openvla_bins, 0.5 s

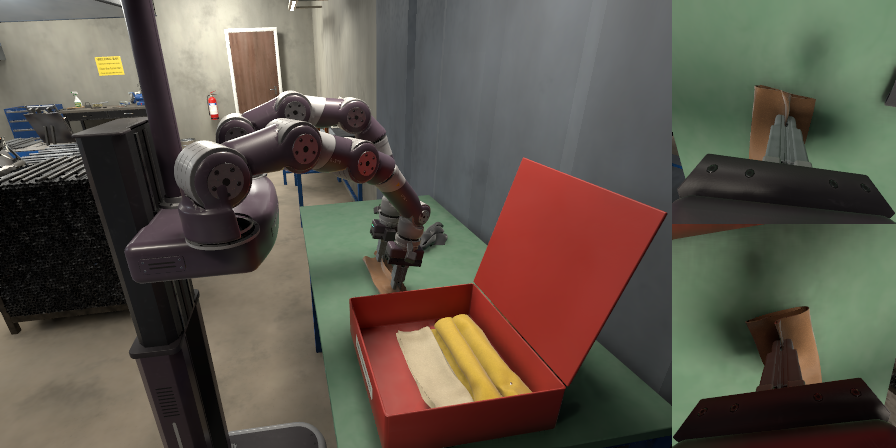R 173 172 1088, -16 91 37, -98 -10 -17, 3. L 147 109 1240, -16 92 37, 98 10 17, 3. Base. Camera 631, -4 -92 -40

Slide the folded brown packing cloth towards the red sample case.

128 130 129 127 128 129 0 128 129 128 127 127 129 2 128 128 128
